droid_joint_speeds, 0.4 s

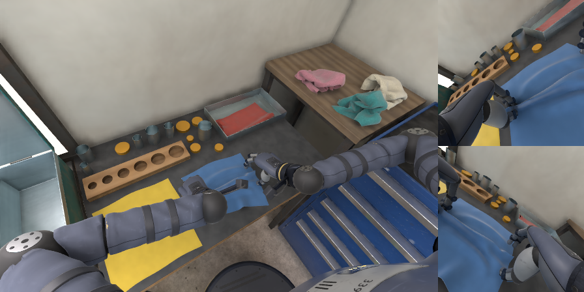R joints 62 40 -99 126 7 -73 92, 455 -66 36, 19 10 -98, 96 18 21, 53, tips 15 12 124, 24 79 126, 6 80 125, -10 41 66, -21 39 60. L joints 66 44 -102 126 20 -84 106, 438 135 16, 3 -5 -100, -98 -20 -1, 2, tips 16 -38 123, 23 -52 125, 7 -58 124, -10 -43 56, -22 -42 51. Torso joints 687. Base. Camera 170 213 665, 55 -26 -80, -33 -94 8

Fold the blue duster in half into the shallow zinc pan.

[0.17, -0.09, 0.11, -0.22, 0.72, 0.08, -0.27, 0.51, 0.000, 0.002, 0.000, -0.001, 0.001, 0.000, 0.002, -0.001, 0.000, 0.000, 0.000, 0.000, 0.000, 0.000, 0.000, 0.00, 0.00, 0.00, 0.00, 0.00, 0.00, 0.00, 1.00, 0.000, 0.000, 0.000, 0.000, 0.000, 0.000, 0.000, 0.000, 0.000, 0.000, 0.000, 0.000, 0.000, 0.000, 0.000, 0.000, 0.000, 0.000, 0.000]
